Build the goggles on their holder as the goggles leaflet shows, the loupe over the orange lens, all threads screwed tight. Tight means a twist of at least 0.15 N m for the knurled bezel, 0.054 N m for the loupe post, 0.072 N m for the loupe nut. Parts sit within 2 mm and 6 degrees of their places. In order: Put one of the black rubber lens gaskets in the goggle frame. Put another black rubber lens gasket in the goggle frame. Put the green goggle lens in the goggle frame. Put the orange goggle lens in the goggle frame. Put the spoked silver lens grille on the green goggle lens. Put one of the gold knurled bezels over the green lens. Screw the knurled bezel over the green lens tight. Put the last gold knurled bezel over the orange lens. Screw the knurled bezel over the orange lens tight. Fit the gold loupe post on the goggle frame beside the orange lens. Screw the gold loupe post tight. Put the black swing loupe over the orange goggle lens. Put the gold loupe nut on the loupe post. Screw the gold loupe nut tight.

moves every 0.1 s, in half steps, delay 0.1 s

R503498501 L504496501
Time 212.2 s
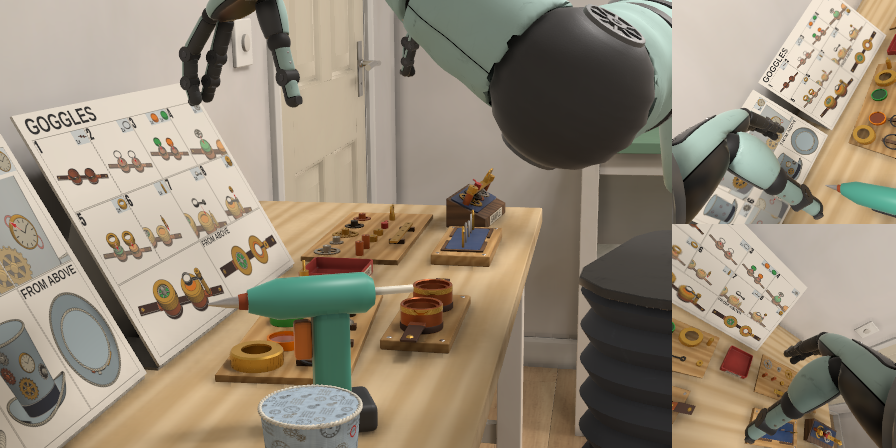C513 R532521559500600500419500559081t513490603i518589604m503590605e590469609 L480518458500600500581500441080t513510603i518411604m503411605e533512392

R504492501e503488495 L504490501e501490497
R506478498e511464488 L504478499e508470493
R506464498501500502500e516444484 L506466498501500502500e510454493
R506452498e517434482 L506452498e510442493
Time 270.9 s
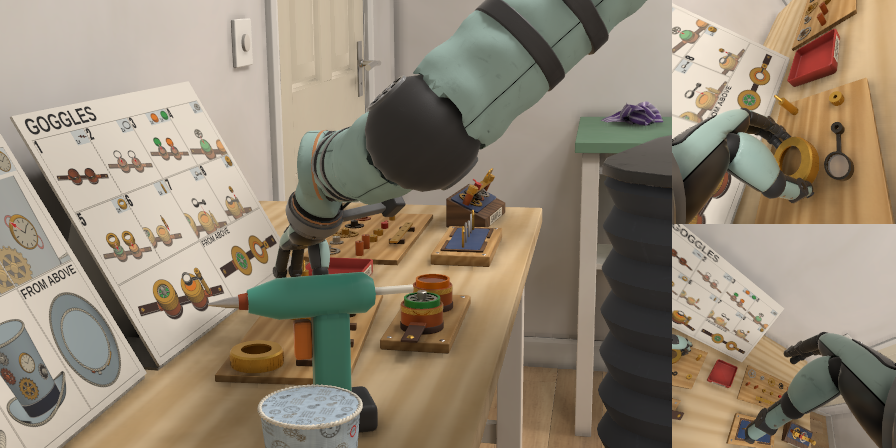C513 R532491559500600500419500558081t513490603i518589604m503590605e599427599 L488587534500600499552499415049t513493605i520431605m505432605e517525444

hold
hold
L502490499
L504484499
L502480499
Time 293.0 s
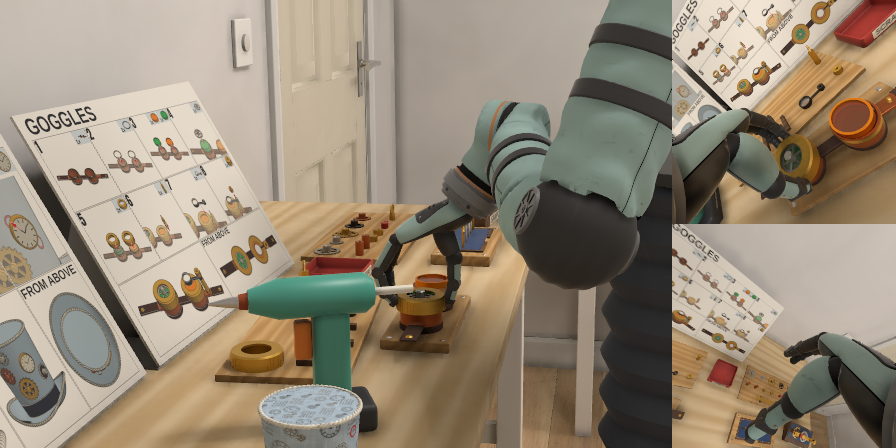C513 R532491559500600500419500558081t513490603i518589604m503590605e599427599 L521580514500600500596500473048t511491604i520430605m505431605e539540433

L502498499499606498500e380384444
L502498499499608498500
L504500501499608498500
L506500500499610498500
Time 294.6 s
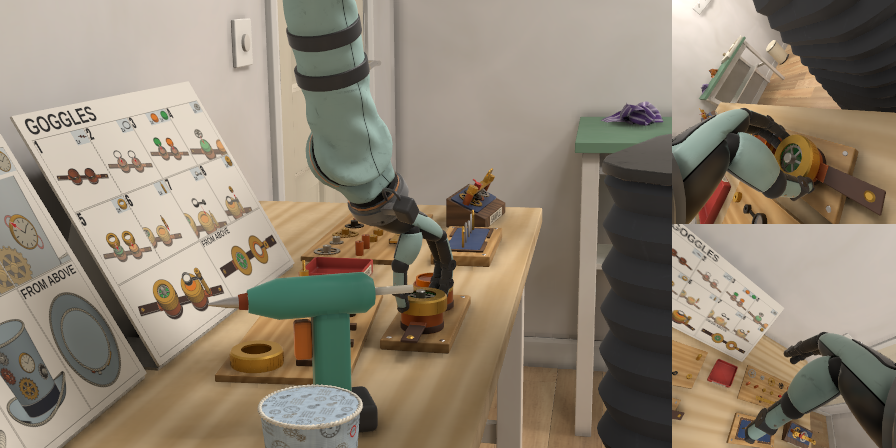C513 R532491559500600500419500558081t513490603i518589604m503590605e599427599 L521580515500600502423501436048t515492604i520430605m505431605e498468474

L505500496496592499500t500491500i499505500m500503500e523510568
L503496497496556501500t502498500i500501500m500501500
L504498499498506501500t502501500i500499500m501500500
L504498499500448500500t502502500i500499500m500499500
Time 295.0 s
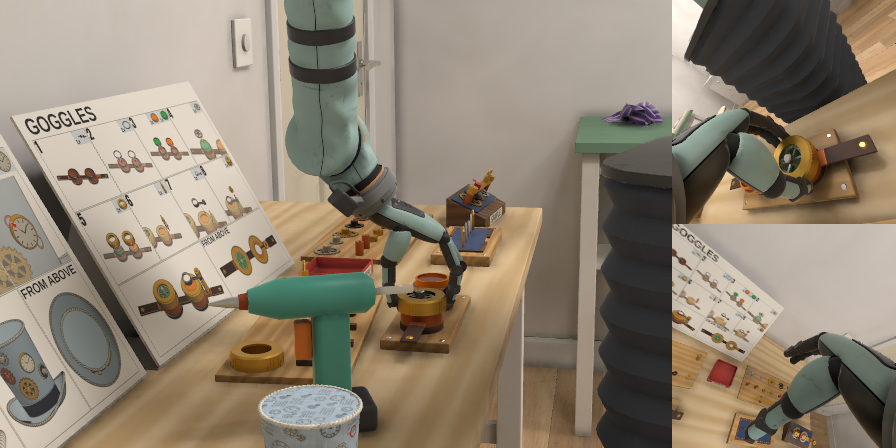C513 R532491559500600500419500558081t513490603i518589604m503590605e600427599 L521580514500600500402500480050t513493604i520429605m505430605e502469487

L504496499500408500500t502502500i500498500m500498500
L503498497502392499500t501502500i500497500m500497500
L502498499502388499500t501502500
L504498501500388500500
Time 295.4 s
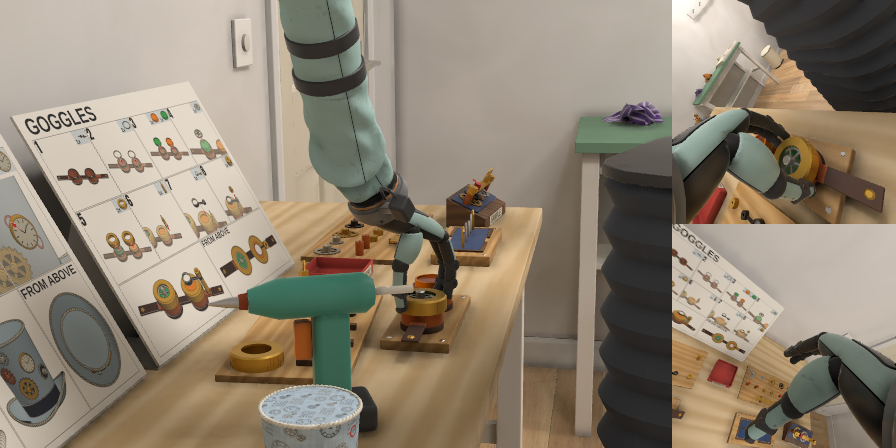C513 R532491559500600500419500558081t513490603i518589604m503590605e600427599 L522580514501600500434501425055t515496604i520427605m505428605e497471470

L504496499500390500500m500499500e524614323
L497496497501390502500t499499500m500499500
L492494496501388504500e554614399
L494494495501386504500t498499500m500499500
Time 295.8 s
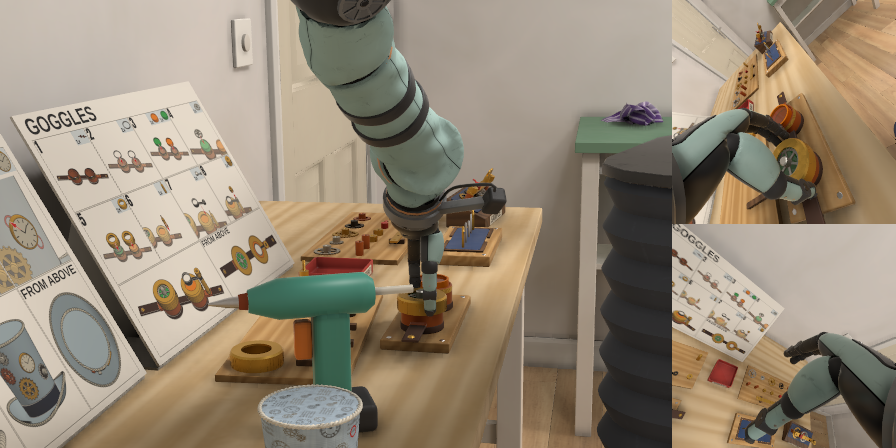C513 R532491559500600500419500558081t513490603i518589604m503590605e600427599 L522581514501600499510498401057t515497604i520426605m505427605e501492437

L498496501501388504500
L500496500501388504500e553608508
L499496498501388504500
L499496498501388504500
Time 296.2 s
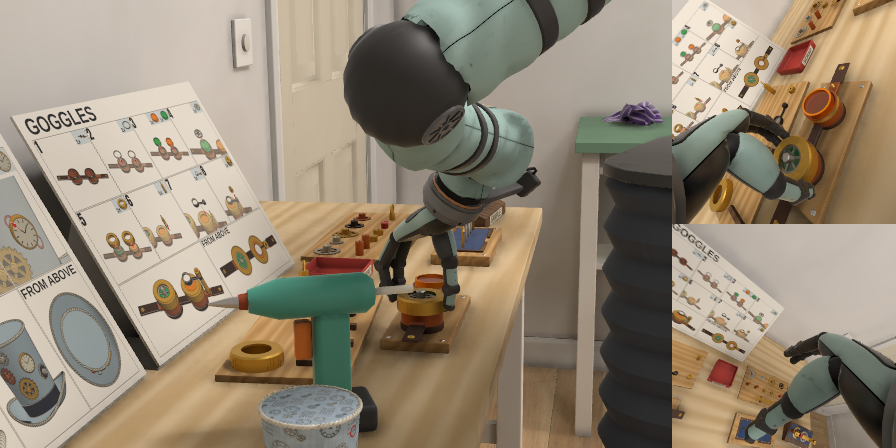C513 R532491559500600500419500558081t513490603i518589604m503590605e600427599 L521580514502600500587499450057t513496604i520426605m505426605e516521433

L501496497499402503500t500495500i500504500m500504500e591608543
L503496495497446503500t500494500i500506500m500505500
Lm500505500
L499498498499500504500t500498500i500501500m500501500
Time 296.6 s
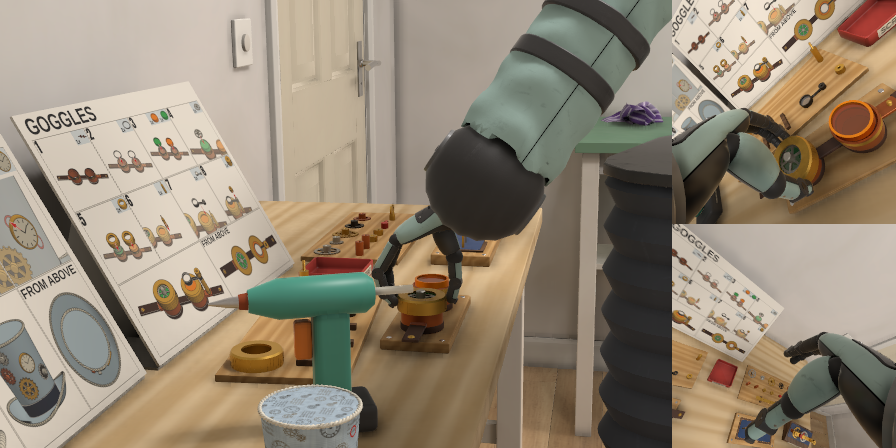C513 R532491559500600500419500558081t513490603i518589604m503590605e600427599 L521580514501600500600499493051t513493604i520429605m505429605e528534439

L499498498501516502500t500493500i500503500m500502500
L502498499500556500500t500488499i500505500m500504499
L502498499500592500500t500487499i500506500e413396464
L501498497500606500500t501487499i499508500m500507499
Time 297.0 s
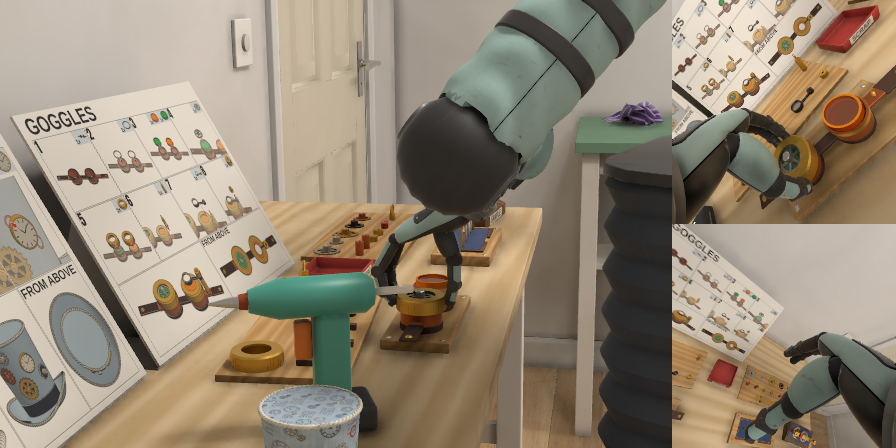C513 R532491559500600500419500558081t513490603i518589604m503590605e599427599 L521580514500600500593500464049t513491604i520430605m505430605e522529436

L501498497499608498500e439388471
L502498499499608498500
L502498499499608498500e452398509
L504498499501608497500
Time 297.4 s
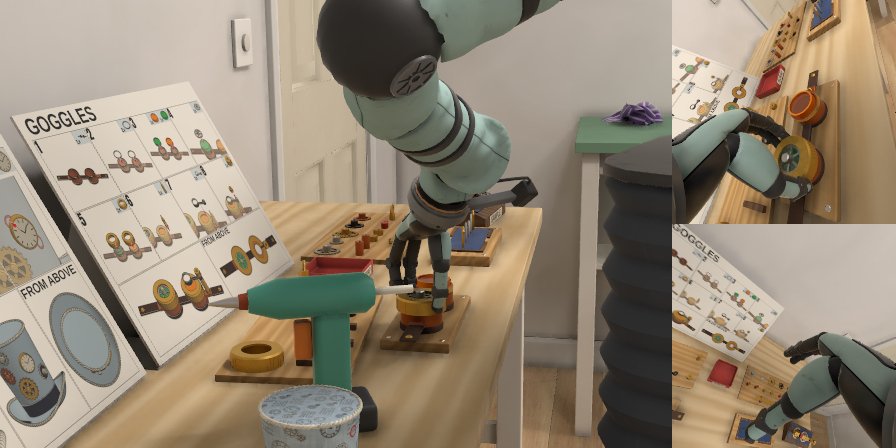C513 R532491559500600500419500558081t513490603i518589604m503590605e600427599 L521580514499600499537500407048t513491604i520430605m505430605e508505431

L504500499501608497500
L504500501501608497500
L503498501499606498500e474384682
L498496501498606501500
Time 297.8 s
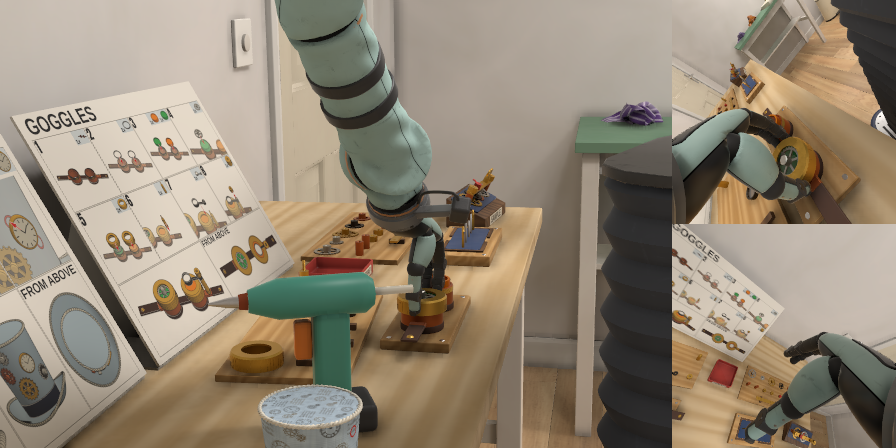C513 R531491559500600500419500558081t513490603i518589604m503590605e600427599 L522581514500600502457502410049t512493604i519431606m505431605e497482447

L499496498496608501500t502484499i500505499m501504499e520452649
L502496499496608501500e523490608
L501496497496596501500t500490500i500504500m500503500e520504569
L501496497497554499500t500498500i500501500m500501500
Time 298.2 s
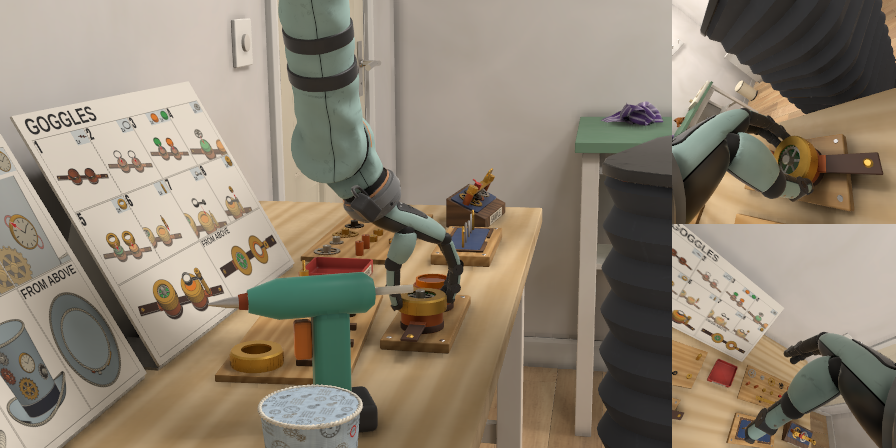C513 R532491559500600500419500558081t513490603i518589604m503590605e600427599 L521580514500600501405500469049t514492605i520431605m505431605e499470477

L502496499498518501500t500501500i499500500m499500500e503508510
Lt500502500i499499500m500499500
Lt500502500i500498500m500498500
Lt500503500i500498500m500498500
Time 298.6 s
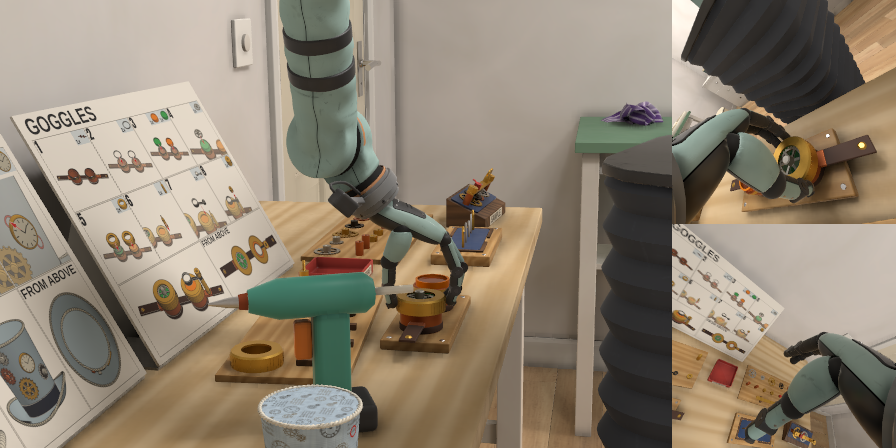C513 R532491559500600500419500558081t513490603i518589604m503590605e600427599 L521580514500600500401500484053t513495605i519429605m505429605e500471481

Li500498500m500498500
L502498499500488500500t500501500i500498500m500498500
L502498499500446500500e483508438
L504496499500406500500t499499500m501499500
L501496497502392499500
